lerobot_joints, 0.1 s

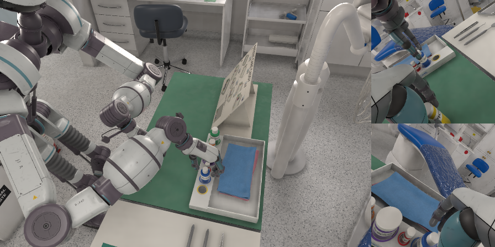R joints 71 48 -56 113 33 -82 61, 730 -210 104, 0 -1 -100, 99 -14 0, 47, tips 22 24 153, 30 91 154, 6 92 155. L joints 68 14 -76 123 11 -106 74, 498 -163 71, 1 0 -100, -99 13 -1, 23, tips 22 -36 153, 30 -79 155, 6 -80 154. Torso joints 475. Base. Camera 768 -817 999, -12 68 -73, 99 12 -4
{"right_j1.pos": 71.4, "right_j2.pos": 48.1, "right_j3.pos": -55.8, "right_j4.pos": 112.6, "right_j5.pos": 32.6, "right_j6.pos": -82.3, "right_j7.pos": 60.8, "right_grip.pos": 39, "right_thumb_x.pos": 21.9, "right_thumb_y.pos": 24.4, "right_thumb_z.pos": 153.4, "right_index_x.pos": 30.3, "right_index_y.pos": 91.0, "right_index_z.pos": 154.4, "right_middle_x.pos": 5.6, "right_middle_y.pos": 92.0, "right_middle_z.pos": 154.7, "left_j1.pos": 67.5, "left_j2.pos": 13.7, "left_j3.pos": -76.2, "left_j4.pos": 123.1, "left_j5.pos": 11.2, "left_j6.pos": -106.3, "left_j7.pos": 74.3, "left_grip.pos": 19, "left_thumb_x.pos": 21.6, "left_thumb_y.pos": -36.0, "left_thumb_z.pos": 153.0, "left_index_x.pos": 30.0, "left_index_y.pos": -78.7, "left_index_z.pos": 154.6, "left_middle_x.pos": 5.7, "left_middle_y.pos": -80.0, "left_middle_z.pos": 154.4, "t1.pos": 474.6, "forward.pos": 0.0, "left.pos": 0.0, "turn_left.pos": 0.0}

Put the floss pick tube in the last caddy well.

{"right_j1.pos": 73.1, "right_j2.pos": 52.4, "right_j3.pos": -54.0, "right_j4.pos": 116.1, "right_j5.pos": 37.2, "right_j6.pos": -83.8, "right_j7.pos": 60.0, "right_grip.pos": 40, "right_thumb_x.pos": 21.9, "right_thumb_y.pos": 24.5, "right_thumb_z.pos": 153.4, "right_index_x.pos": 30.2, "right_index_y.pos": 91.1, "right_index_z.pos": 154.4, "right_middle_x.pos": 5.6, "right_middle_y.pos": 92.2, "right_middle_z.pos": 154.8, "left_j1.pos": 67.6, "left_j2.pos": 13.6, "left_j3.pos": -76.2, "left_j4.pos": 123.1, "left_j5.pos": 11.2, "left_j6.pos": -106.4, "left_j7.pos": 74.3, "left_grip.pos": 7, "left_thumb_x.pos": 22.5, "left_thumb_y.pos": -43.7, "left_thumb_z.pos": 151.6, "left_index_x.pos": 29.8, "left_index_y.pos": -74.1, "left_index_z.pos": 153.5, "left_middle_x.pos": 5.9, "left_middle_y.pos": -77.8, "left_middle_z.pos": 153.9, "t1.pos": 474.3, "forward.pos": -0.1, "left.pos": 0.0, "turn_left.pos": 0.0}
